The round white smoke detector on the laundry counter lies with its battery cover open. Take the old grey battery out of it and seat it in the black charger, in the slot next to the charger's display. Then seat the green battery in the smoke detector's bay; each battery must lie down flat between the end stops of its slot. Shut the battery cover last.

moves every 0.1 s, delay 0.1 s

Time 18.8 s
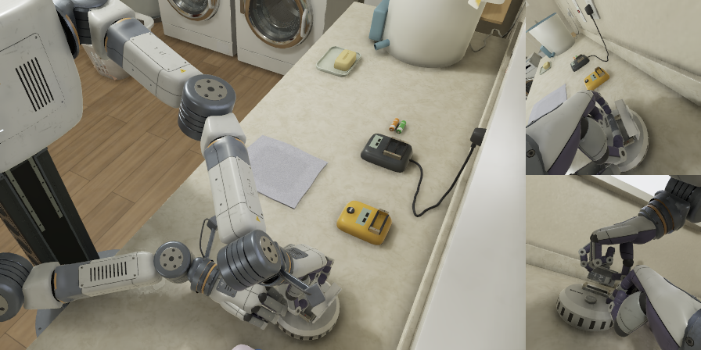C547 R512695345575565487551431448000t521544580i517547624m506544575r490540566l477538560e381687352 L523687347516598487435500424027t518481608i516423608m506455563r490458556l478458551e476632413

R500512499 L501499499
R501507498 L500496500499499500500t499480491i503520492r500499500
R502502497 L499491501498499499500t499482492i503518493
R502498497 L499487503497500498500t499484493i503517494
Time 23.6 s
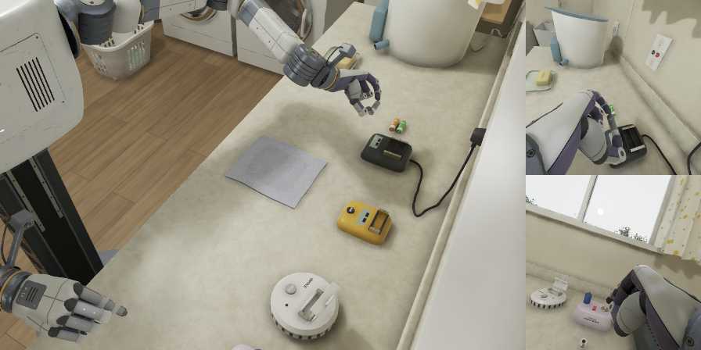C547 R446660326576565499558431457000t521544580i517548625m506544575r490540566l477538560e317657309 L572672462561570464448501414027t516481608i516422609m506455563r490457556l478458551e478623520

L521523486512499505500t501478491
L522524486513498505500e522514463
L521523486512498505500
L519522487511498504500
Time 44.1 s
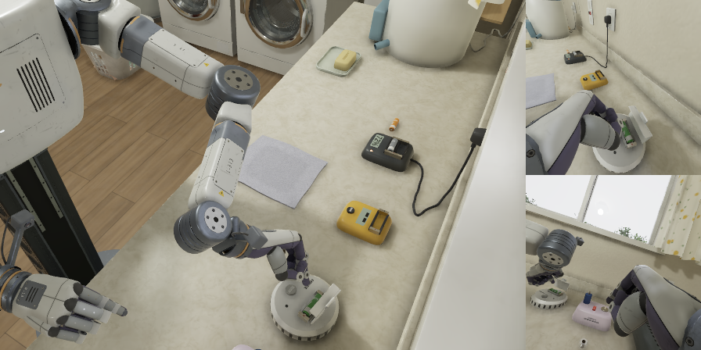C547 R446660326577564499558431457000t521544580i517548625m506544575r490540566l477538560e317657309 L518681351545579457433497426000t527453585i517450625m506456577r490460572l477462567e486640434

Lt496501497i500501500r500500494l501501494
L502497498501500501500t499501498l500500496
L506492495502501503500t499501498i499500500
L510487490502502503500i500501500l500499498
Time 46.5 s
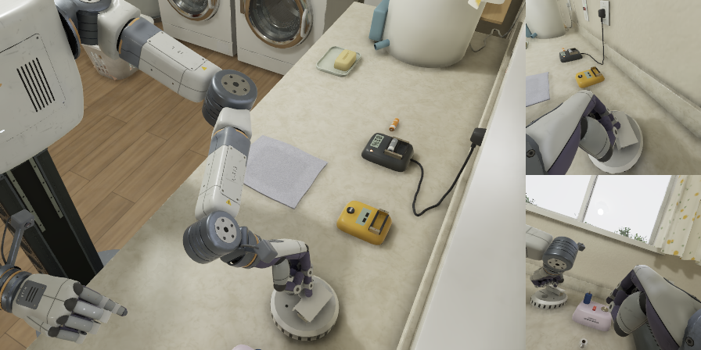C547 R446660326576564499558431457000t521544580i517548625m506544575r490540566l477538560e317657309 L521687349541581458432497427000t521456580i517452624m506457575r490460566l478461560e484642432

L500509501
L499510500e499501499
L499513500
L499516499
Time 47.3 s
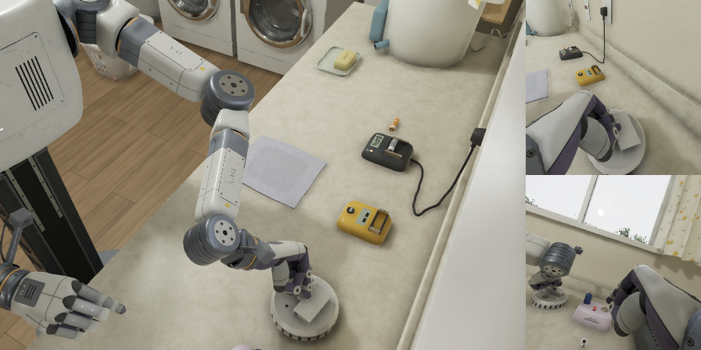C547 R445660327577564499558430457000t521544580i517548625m506544575r490540566l477538560e317657309 L521689350544579457433497426000t521456580i518457623m506457575r490460566l478461560e484643432

Li498492503
Li498491503
Li497490503
Le492516498
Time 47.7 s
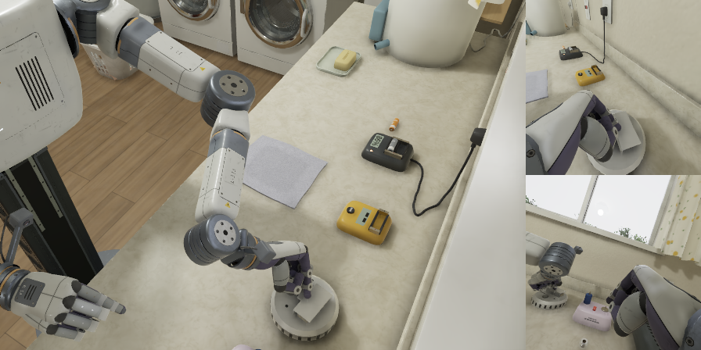C547 R445660327577564499558430457000t521544580i517548625m506544575r490540566l477538560e317657309 L521689350544579457433497426000t521456580i518457623m506457575r490460566l478461560e484643432

L497518496i497490503e487527499
Li497488504e483533499
Li497487504e480533498
Le478532498
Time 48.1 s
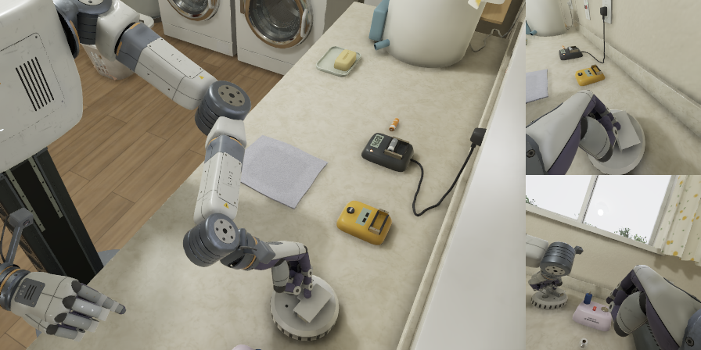C547 R445660327577564499558430457000t521544580i517548625m506544575r490540566l477538560e317657309 L521689349543579457433497426000t521456580i518454623m506457575r490460566l478461560e479652432

Li497488503e477530497
Li497488503e476529496
Li498494502e475528495
L499515498i498497502
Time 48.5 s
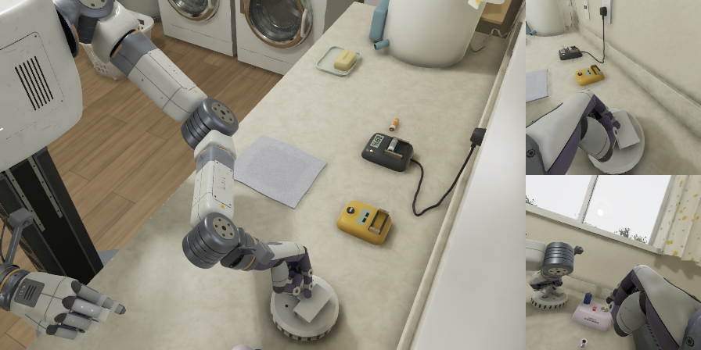C547 R445660327577564499558430457000t521544580i517548625m506544575r490540566l477538560e317657309 L521689349543579457432497426000t521456580i518453623m506457575r490460566l478461560e472662431

L498509498i498493503
L498503498i499499501
L499498499i500501500
L500492499i500503499
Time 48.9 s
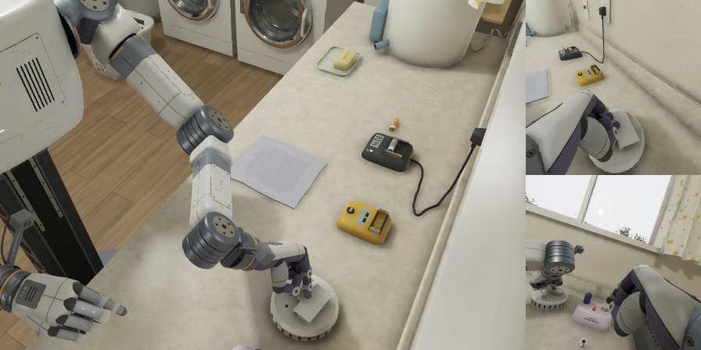C547 R446660326576564499558431457000t521544580i517548625m506544575r490540566l477538560e317657309 L520688349542581459432497427000t521456580i517453624m506457575r490460566l478461560e471663431

L500486500i500503499
L498479501i500501500
L496474503e507491501
R500501500 L490471509498500498500i500497501e508495508
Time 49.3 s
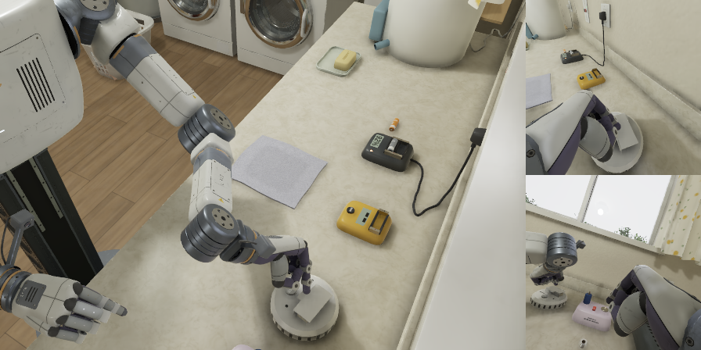C547 R446660326577564499558431457000t521544580i517548625m506544575r490540566l477538560e317657309 L519679350542581458432497427000t521456580i518454624m506457575r490460566l478461560e472661430

L481472517496500496500e507503516
L474474523495500494500
L470473524495500494500i499498501e494518517
L469473524495500493500i499498501e467538506
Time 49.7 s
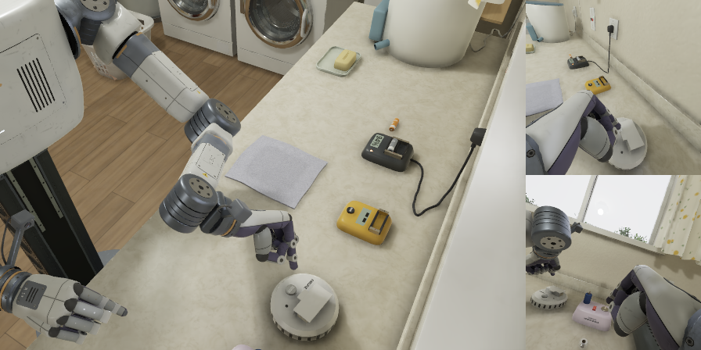C547 R446660326577564499558431457000t521544580i517548625m506544575r490540566l477538560e317657309 L511669357547575453432497427000t521456580i518454624m506457575r490460566l478461560e473664437

L470474525495500494500e448548498
L475479523495499495500e450539496
L481483518496499495500e466523497
L489490511e481513498
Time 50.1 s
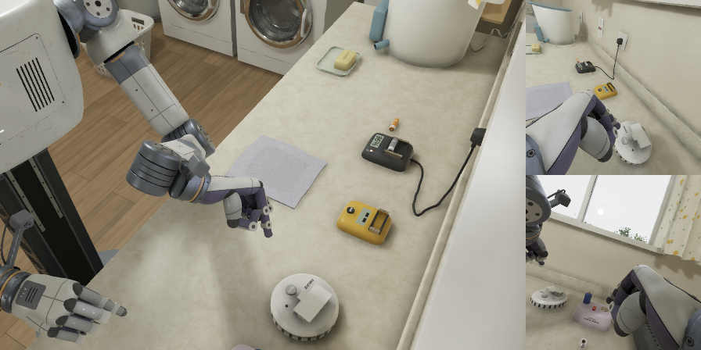C547 R446660326577564499558431457000t521544580i517548625m506544575r490540566l477538560e317657309 L501660366552568448431497427000t521456580i517453624m506457575r490460566l478461560e456679436

hold
L500500501
hold
hold
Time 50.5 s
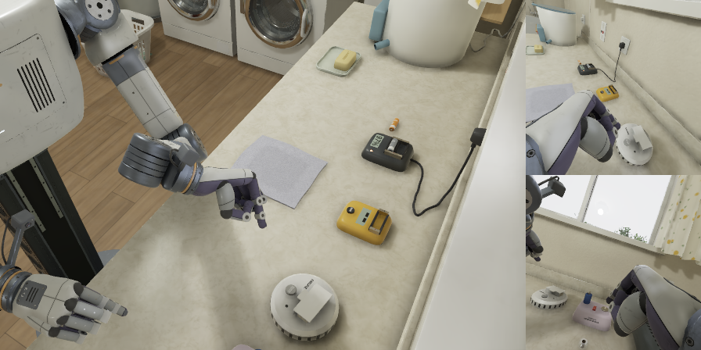C547 R446660326576564499558431457000t521544580i517548625m506544575r490540566l477538560e317657309 L500659367553567448432497427000t521456580i517453624m506457575r490460566l478461560e454680436

hold
hold
hold
hold
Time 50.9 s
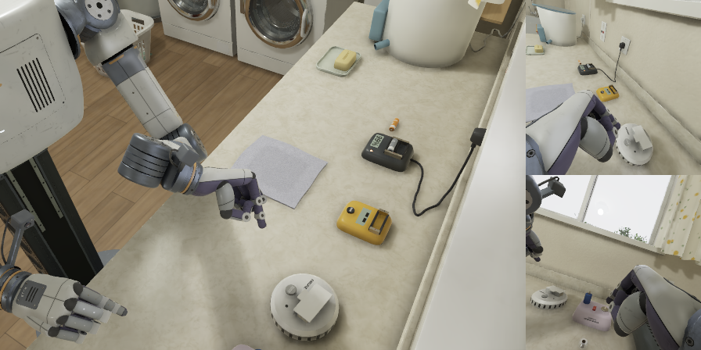C547 R446660326576564499558431457000t521544580i517548625m506544575r490540566l477538560e317657309 L500659367553567448432498427000t521456580i517453624m506457575r490460566l478461560e454680436

hold
hold
hold
hold
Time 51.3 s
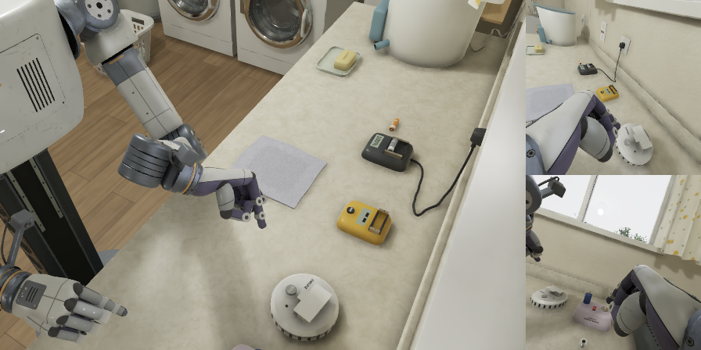C547 R446660326577564499558431457000t521544580i517548625m506544575r490540566l477538560e317657309 L500659367553567448432498427000t521456580i517453624m506457575r490460566l478461560e454680436

hold
hold
hold
hold
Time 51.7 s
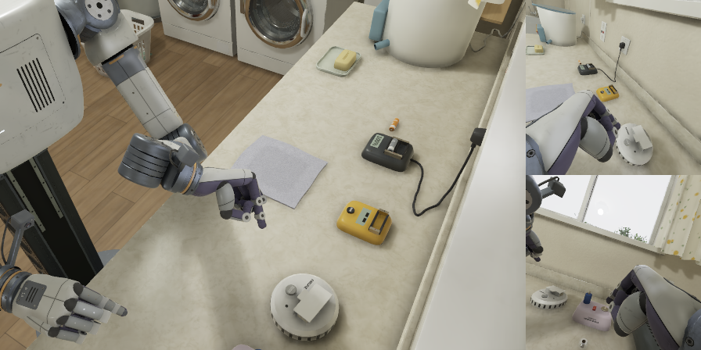C547 R446660326577564499558431457000t521544580i517548625m506544575r490540566l477538560e317657309 L500659367553567448432498427000t521456580i517453624m506457575r490460566l478461560e454680436

done
